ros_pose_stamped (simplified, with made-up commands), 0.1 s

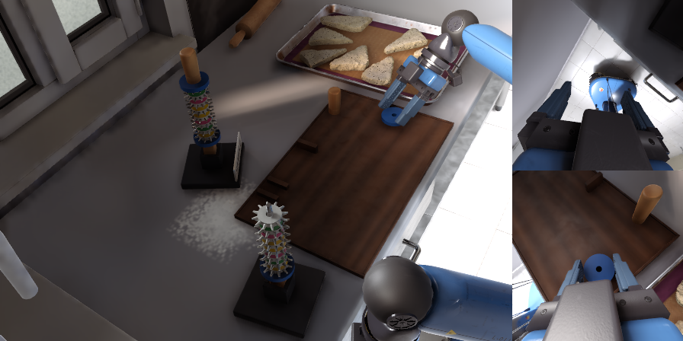R 442 -371 38, 56 36 -74, 54 -84 0, 56. L 488 257 82, 0 0 -100, 0 -100 0, 94. Base. Camera 550 561 818, 17 -67 -72, -98 -14 -10
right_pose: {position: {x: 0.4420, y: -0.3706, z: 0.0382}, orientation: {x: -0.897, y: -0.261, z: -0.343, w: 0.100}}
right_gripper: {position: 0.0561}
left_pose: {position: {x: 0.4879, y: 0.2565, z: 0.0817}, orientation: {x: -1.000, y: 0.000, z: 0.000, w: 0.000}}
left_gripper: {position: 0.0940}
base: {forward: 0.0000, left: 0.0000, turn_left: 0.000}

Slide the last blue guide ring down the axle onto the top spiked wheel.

right_pose: {position: {x: 0.4510, y: -0.3526, z: 0.0689}, orientation: {x: -0.897, y: -0.261, z: -0.343, w: 0.100}}
right_gripper: {position: 0.0464}
left_pose: {position: {x: 0.4879, y: 0.2567, z: 0.0818}, orientation: {x: -1.000, y: 0.000, z: 0.000, w: 0.000}}
